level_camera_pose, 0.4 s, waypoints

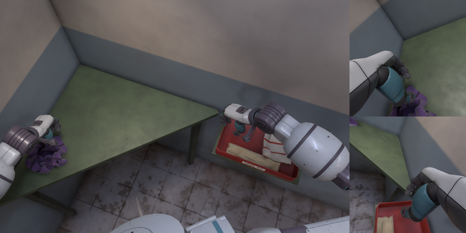R 226 1122 484, 0 100 -7, -60 5 80, 36, tips 22 31 153, 30 87 154, 6 86 154. L -509 1174 469, 2 100 -4, 7 -4 -100, 41, tips 21 -27 153, 30 -89 155, 6 -89 154. Base. Camera 1286, 0 90 43, 100 0 0
R556781371500600493440505580036t500500500i500500500m500500500 L373794367502600496507496400041t500500500i500500500m500500500 B500500500

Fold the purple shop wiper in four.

R542778371499600493440505580033t500502500m500499500 L367799366502600497508497400041i500499500
